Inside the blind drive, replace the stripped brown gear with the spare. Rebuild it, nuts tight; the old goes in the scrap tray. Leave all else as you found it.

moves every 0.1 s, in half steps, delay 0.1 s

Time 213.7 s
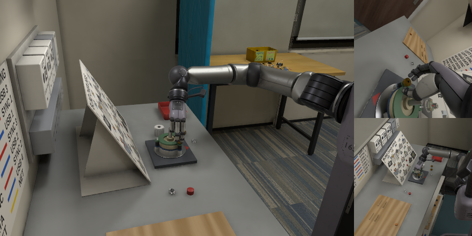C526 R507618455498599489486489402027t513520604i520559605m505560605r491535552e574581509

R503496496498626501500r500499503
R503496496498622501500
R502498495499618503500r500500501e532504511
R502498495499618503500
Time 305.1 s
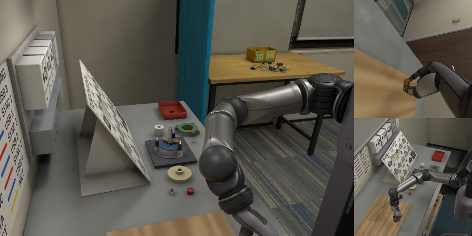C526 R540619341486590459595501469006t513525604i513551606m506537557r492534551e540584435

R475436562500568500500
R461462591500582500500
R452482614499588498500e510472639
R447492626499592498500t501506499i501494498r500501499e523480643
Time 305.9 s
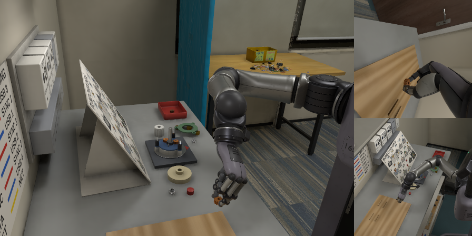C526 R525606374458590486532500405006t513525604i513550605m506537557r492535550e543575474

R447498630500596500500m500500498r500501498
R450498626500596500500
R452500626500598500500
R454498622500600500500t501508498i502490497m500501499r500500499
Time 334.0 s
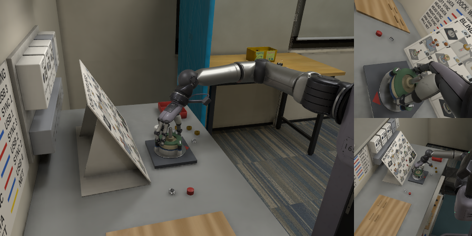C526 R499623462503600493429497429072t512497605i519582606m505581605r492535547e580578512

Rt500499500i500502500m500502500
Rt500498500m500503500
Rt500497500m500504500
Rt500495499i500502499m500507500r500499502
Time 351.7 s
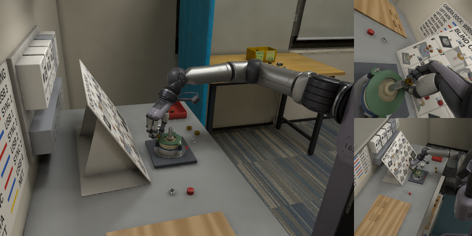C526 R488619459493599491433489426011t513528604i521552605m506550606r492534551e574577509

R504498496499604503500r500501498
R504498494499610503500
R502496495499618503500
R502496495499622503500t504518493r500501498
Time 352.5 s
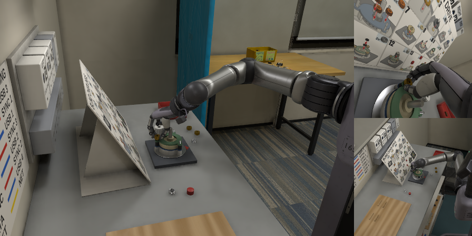C526 R489619459490599505414489549011t513527604i520551605m506550606r492536547e564575503

R500496496503580501500
R500496496503548501500
R501496497
hold
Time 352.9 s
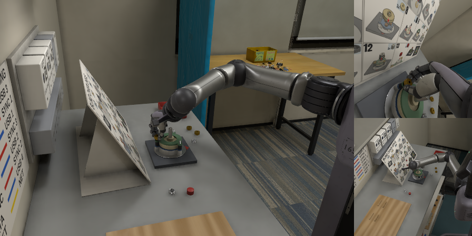C526 R489619459493599510449488585011t512527604i520551605m506550606r492536547e553575492

hold
Rt504516494i498491497m498491495r500501500
R501496497500494500500t501507498i499496499m499496498
R501492497500472500500t500499500i500501500m501500500r500499500
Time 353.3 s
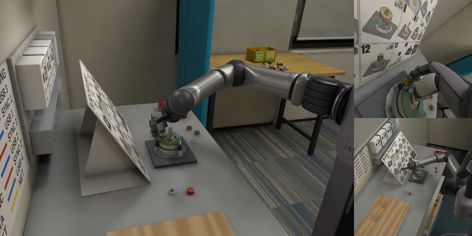C526 R489619459494599511451487586011t512527604i520551605m506550606r492536547e553574491

R502486499500444500500t500498500i500502500m501502500r500499500
R503482501500414500500t500497500i500503500m501503500
R503484501500396500500t500497500i500504500m500504500
R503490501500386500500t500495500i500505500m500508499r500499503e587510575
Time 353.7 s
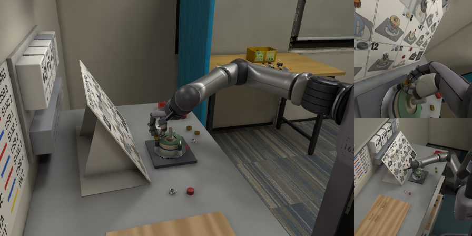C526 R488618459491599509429487570016t513524604i520553605m506553606r492535547e558575497

R504494503498382501500t500497500m499506499r500499504
R504496503498380501500t500498500r500498505e582504555
R504498503498382501500r500499505
R501498502498386501500r500500504
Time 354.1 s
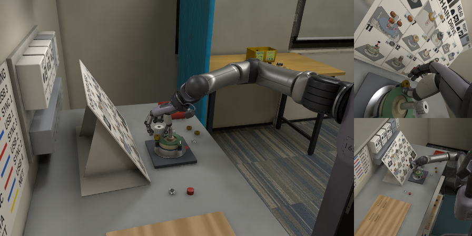C526 R489617459488599501401488508026t512521604i520558605m506559605r492534551e573577508

R499498503498392501500
R497498504498394501500r500500502
R497498504496394502500r500500501
R497496499496390502500
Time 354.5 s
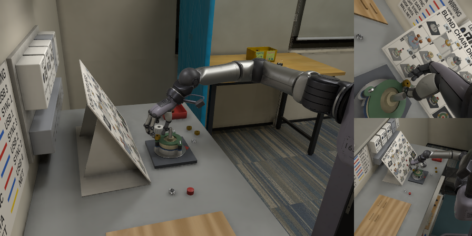C526 R489617459491599494417489446026t513521604i520558605m505559605r492534555e577577511

R496498497498386501500
R498500496499382503500
R498504496499380503500
R498506496498386501500e399486403
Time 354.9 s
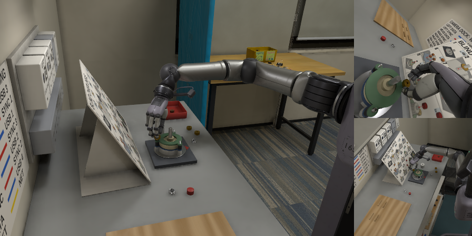C526 R488617459497599489468488406026t513520604i520558605m505559605r492534555e566576504

R498510496498398501500
R500510496500424500500
R501506497500456500500
hold
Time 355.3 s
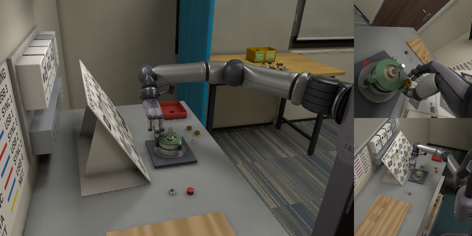C526 R488618459504599487528487405026t513520604i520558605m505559605r492534555e550574488

hold
hold
hold
Rt500504500i500495500m500496500
R504500498500502500500
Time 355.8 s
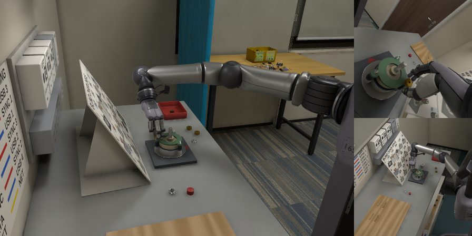C526 R488619459505599488536487407026t513520604i520558605m505559605r492534555e548574484

Ri500495500m500496500
R504498498500504500500t500503500i500495500m500496500
R502498499t500503500i500495500m500496500
R502498499500506500500t500498500i500495500m500496500
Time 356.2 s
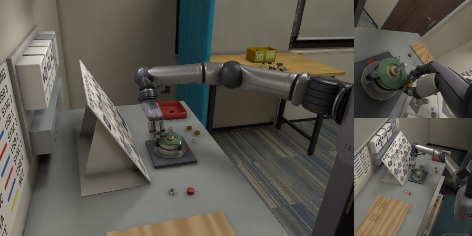C526 R488619459505599488535487407017t513524604i520553605m505555605r492534555e548574485

R502498499500524500500i499500499m500496500
R502498499500546500500i499500499m500495500
R503498501501576502500t500501500i499499500m500499500
R505500502501600502500t501508498i499494499m500497498r500500499
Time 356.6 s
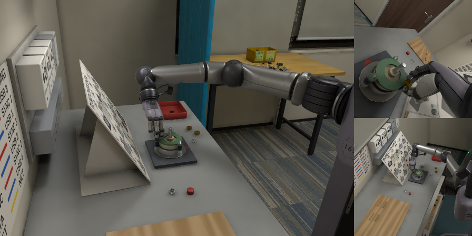C526 R488619459504599488523487404016t512522604i520551605m505551606r492534555e552574489

R505498502500616500500t502516495i499490497m499493496r500500498
R506498499498622501500t502520493i498487495m499490495r500500497
R504498500498618501500e586512559
R504498498499614503500r500500498
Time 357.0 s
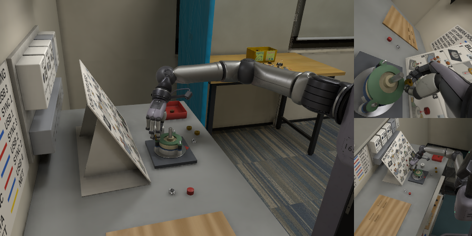C526 R488619459496599489462489408011t512527603i521550605m505551605r492534553e568577505

R504498498499608503500r500500498
R503498496499604503500r500500498
R503498496499604503500r500500498
R503496496499612503500
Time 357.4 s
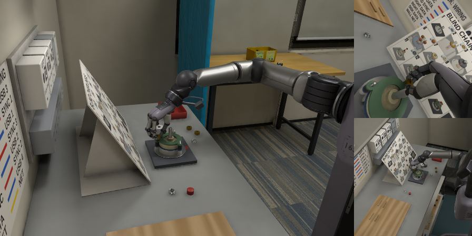C526 R489619459490599494414489451010t512528603i521549605m504551605r492534551e577577511

R501496497499618503500t504516495r500501498
R501496497501624502500
R501496497501624502500
R501496497502626504500t503516494r500501499
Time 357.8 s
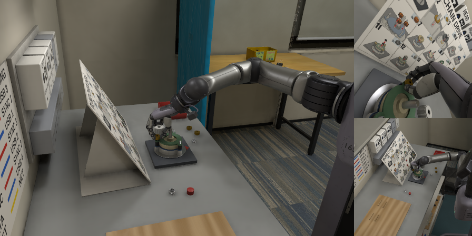C526 R489619459489599501402489515010t512528603i521550605m504551605r492535549e572576508

R501496497504618503500e409496423
R501496497503604501500
R501496497503578501500
R502496499503546501500
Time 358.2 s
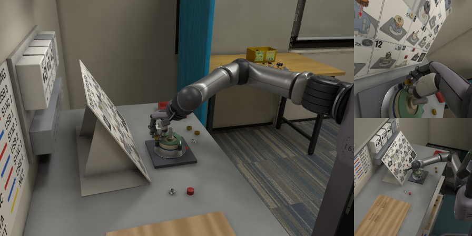C526 R488619459492599509435488575010t513527604i521549605m504550605r492535548e557575496

R502496499t502512496i497490497m500494497r500501499
Rt502511496i497491497
hold
R504496498500500500500
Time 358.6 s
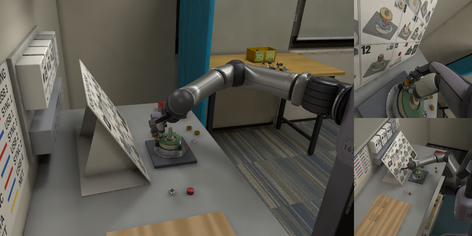C526 R488619459493599511452487586011t513526604i520550606m504550605r492536547e553574491

Rt501507498i499494498m500497499
R504496498500498500500t500501500i500499500m500499500
R504494498500488500500t500499500i500501500m500501500
R504490498500464500500t500498500i500502500m500502500
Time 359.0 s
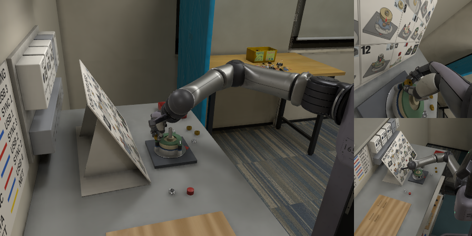C526 R488619459494599511451487586012t513526604i520550606m504551605r492536547e553574491

R503486501500436500500t500496500i500503499m500503499
R503484501500408500500t500494500i500507499m500506499r500499501
R504486503500392500500t500496501i500507500m500506500r500499504
R504490503500384500500i500505500e590508575
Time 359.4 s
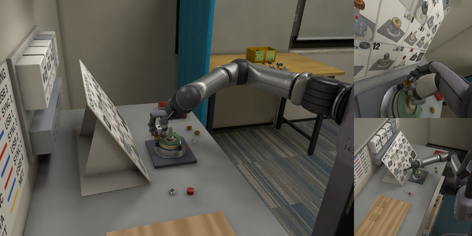C526 R488618459491599509427487567020t513522604i520554605m504554605r492536547e559575498

R504494503498382501500m501502500r500499505e588504563
R503498501498380501500r500499504
R503498501498382501500m501500500r500499504
R501498502498388501500
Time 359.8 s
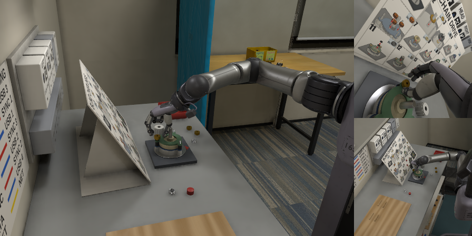C526 R489617459489599501401489504027t512520605i520559605m505559605r492535553e573576509

R497496504496394502500
R497498504498394501500
R496496502496394502500
R497496499498388501500
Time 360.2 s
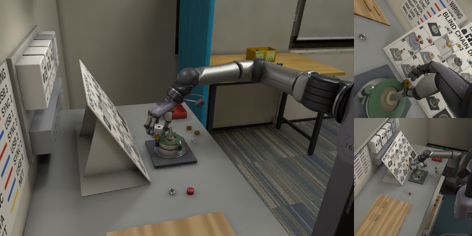C526 R489617459491599493419489443026t513520605i520559605m506559605r492534555e577577511

R496496497498384501500
R498500496496380502500e407486433
R498504496496380502500
R498508496496390502500
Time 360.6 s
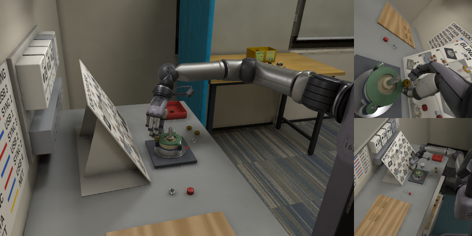C526 R489617460498599489472488405026t513520605i520559605m506559605r492534555e565575503

R498510496499404503500
R500508496501434502500e436502418
Re466508455
R504502498502488499500
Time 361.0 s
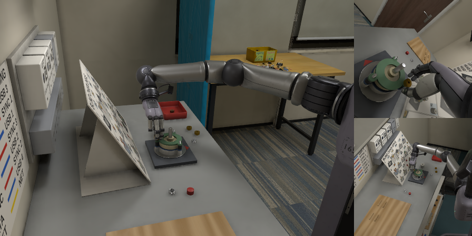C526 R488619459504599487530487406026t513520605i520559605m506559605r492534555e550573487

hold
hold
Rt500503500i500498500m500498500
R502498499500502500500t500506500i500495500m500495500
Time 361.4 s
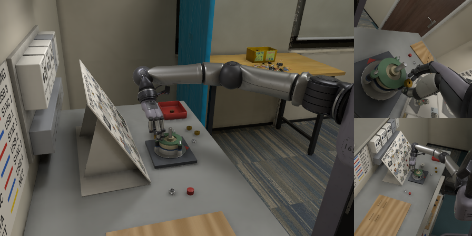C526 R488619459505599488535487407026t513520605i520559605m506559605r492534555e548574485

R503498501500504500500
Rt500505500i500495500m500495500
R502498499500504500500t500501500i500495500m500495500
R501498497500506500500i500495500m500495500
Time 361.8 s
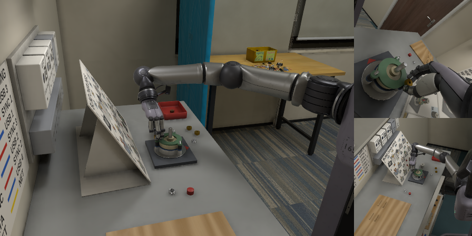C526 R488619459505599488533487407016t512525605i520553605m506553605r492534555e549574485

R502498499500522500500m500501500
R503500501501544502500t501511497i499497499m499497498
R504500503501576502500t502519494i499494498m499494497r500500498
R504500500500600500500i498493497m499493497
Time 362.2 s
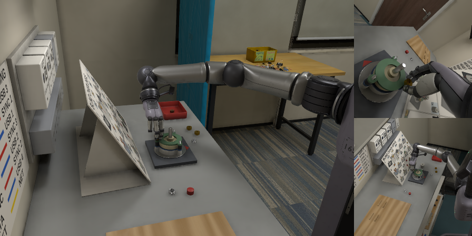C526 R488619459503599488518488402013t512526605i520552606m505552605r492534555e552574490

R505498497500614500500t503518494i498491497m500492497r500500498
R505498497498618501500t503519493i498489496m500491496r500500498
R505498497499614503500m500490496r500500498
R504498496499610503500r500500498
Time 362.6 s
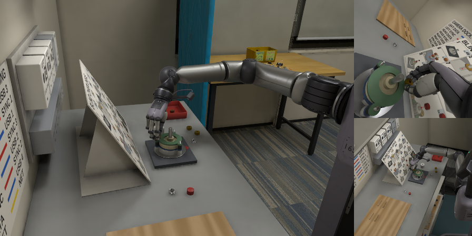C526 R488619459495599490454489412011t512528604i520552605m505552605r492534552e568577505

R504498496498604501500r500500498
R503498496498602501500
R502498495498602501500r500500498
R502498495501608502500
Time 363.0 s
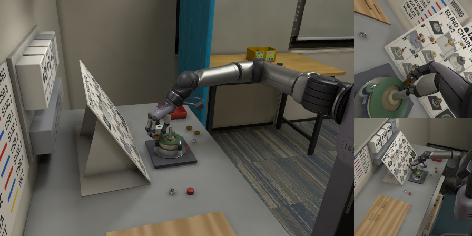C526 R489619459490599494411489456011t511528604i521552605m505552605r492534550e577577511

R500498496501616502500
R500496496502620504500t505519493i497489496r500501498
R498496496502622504500
R498496496504622503500
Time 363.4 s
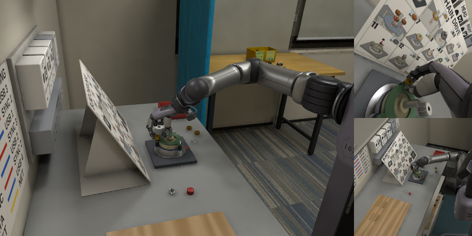C526 R489619459489599502403488521011t512528604i520552605m505551605r492535548e572577508

R498496496503616501500
R498496496503602501500
R499496498503578501500
R499496498503546501500
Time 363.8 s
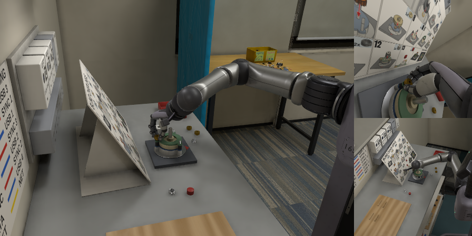C526 R489619459492599509436488576011t513528604i519552605m505551605r492535547e558575497

hold
hold
R500496500502502499500e497506499
Re497506499
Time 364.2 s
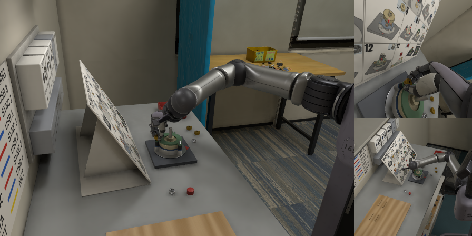C526 R489619459493599510447488584011t513528604i519552605m505551605r492535547e554574492

hold
hold
hold
Rt502512496i499493498m500495498r500501500
R500496500500494500500t500502500i500499500m500499500r500501500
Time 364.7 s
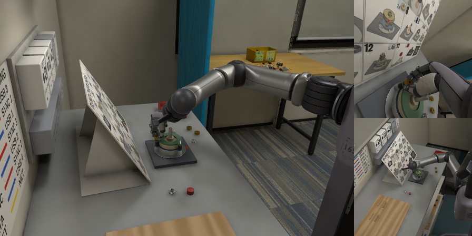C526 R489619459493599510447487584011t513528604i519552605m505551605r492535547e554575492

R500492500500472500500t500499500i500501500m500501500r500499500
R503488501500444500500t500498500i500503500m500503500r500499500
R503484501500416500500t500498500i500504500m500504500
R505484502500396500500t500495500i500506500m500506500r500500501
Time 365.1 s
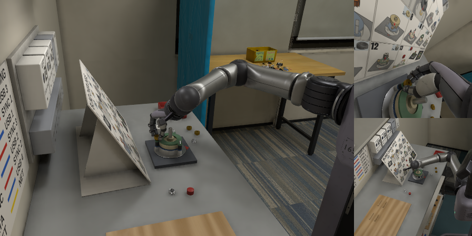C526 R488618459491599509431488571017t512524605i519554606m505553605r492535547e556575495

R504490503500386500500t500495500i500504500m500505500r500499504e585504571
R503494501501382502500r500498505e585502562
R503496501501382502500r500499505
R503498501498384501500m500501500r500500504
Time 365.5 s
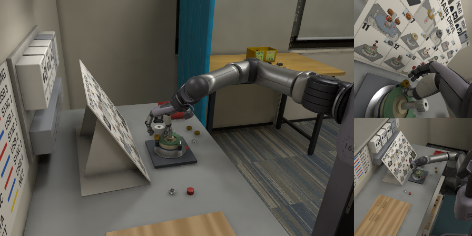C526 R489617459488599502402488513026t512520605i519559606m505558605r492533551e570576507

R501498502498388501500i501500500r500501503
R497498504498394501500t500500499r500500502
R497498504498396501500
R497498504498394501500
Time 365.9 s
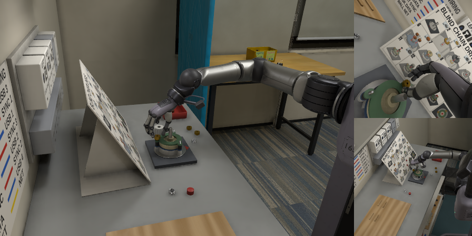C526 R489617459490599495414489450026t513520604i520559606m505559605r492534555e577577511

R497496499498390501500
R496496497496384502500
R498498496496382502500
R498502496498380501500
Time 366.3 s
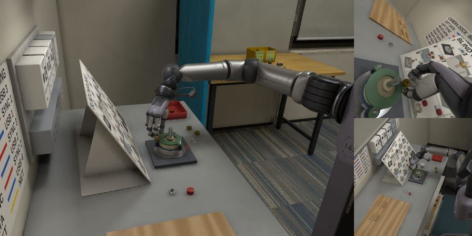C526 R488617460496599489462488408027t512519604i520559606m505559605r492534555e570576507

R498508496498386501500e395490399
R498510496500396500500e401500384
R500512496500420500500
R503508496500452500500
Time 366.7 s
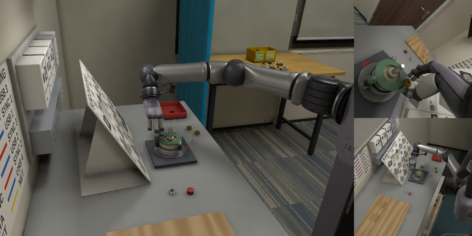C526 R488618459504599488527487405027t512519604i520559606m505559605r492534555e552574491

hold
hold
hold
hold
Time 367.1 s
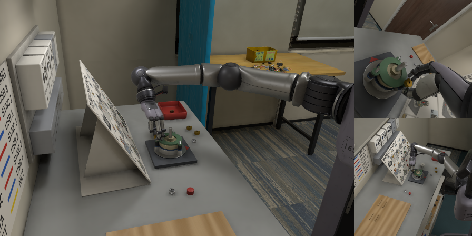C526 R488619459505599488540487409027t512519604i520559606m505559605r492534555e547575482

Rt500504501i500494500m500495500
R501498497500502500500
R502498499500504500500t500504500i500494500m500495500
Rt500505500i500493500m500495500
R502498499501504502500t500506500i500494500m500495500
